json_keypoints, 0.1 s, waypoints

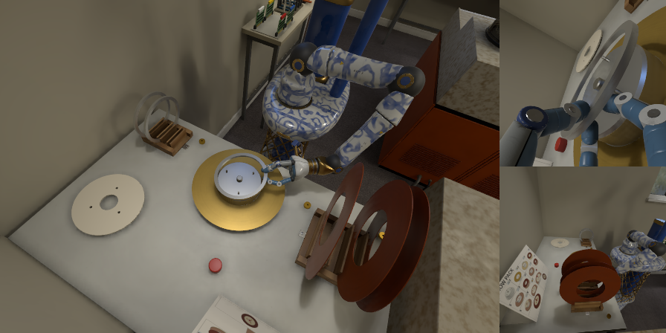R 425 52 113, 56 -82 -9, -6 7 -100, 18, tips 0 -1 143, 17 19 148, -17 19 148. Base. Camera 887 161 810, -53 -20 -82, -46 88 8
{"arm": {"points": [357.6, 151.4, 124.1, 425.6, 51.1, 131.9, 423.5, 53.9, 94.1], "thumb": [0.0, -0.6, 143.1], "index": [16.8, 18.9, 147.7], "middle": [-16.5, 18.8, 147.5]}, "base": [0.0, 0.0, 0.000]}

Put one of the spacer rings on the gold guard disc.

{"arm": {"points": [357.4, 151.5, 124.9, 425.5, 51.1, 133.1, 423.3, 53.9, 94.8], "thumb": [0.0, 13.9, 132.7], "index": [16.1, 9.9, 147.1], "middle": [-16.8, 10.2, 146.2]}, "base": [-0.2, -0.2, 0.000]}
